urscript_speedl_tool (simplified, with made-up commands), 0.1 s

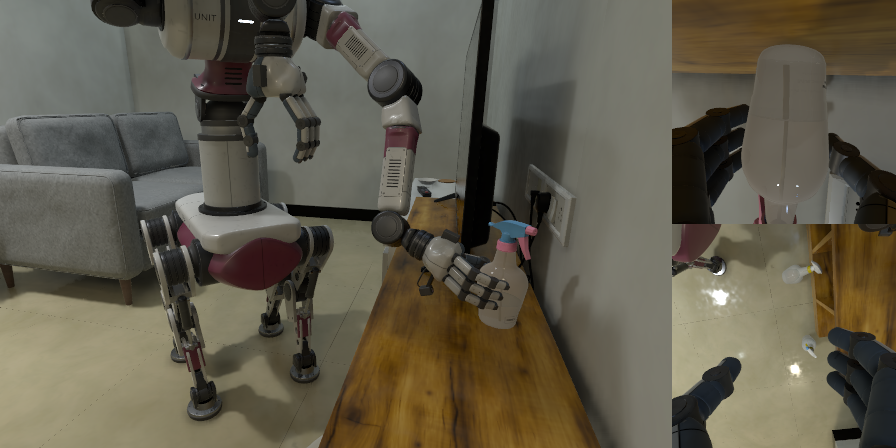R -100 74 702, -1 100 1, 94 1 -35, 80, tips 0 -49 145, 23 47 146, 0 48 147, -23 48 147. L 302 325 694, 80 31 -51, 54 -1 84, 65, tips 0 43 144, 23 -36 146, 0 -40 146, -23 -38 147. Camera 404, 0 28 96, 100 0 0

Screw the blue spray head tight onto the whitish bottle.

right: speedl(in_tool([0.000, 0.000, 0.000, 0.00, 0.00, 0.00]), a=5)
right: rq_move(92)
right: set_thumb([0.000, 0.000, 0.000])
right: set_index([0.000, 0.000, 0.000])
right: set_middle([0.000, 0.000, 0.000])
right: set_ring([0.000, 0.000, 0.000])
left: speedl(in_tool([0.018, 0.000, 0.006, 0.03, 0.01, -0.08]), a=5)
left: rq_move(154)
left: set_thumb([0.000, 0.000, 0.000])
left: set_index([0.000, 0.000, 0.000])
left: set_middle([0.000, 0.000, 0.000])
left: set_ring([0.000, 0.000, 0.000])
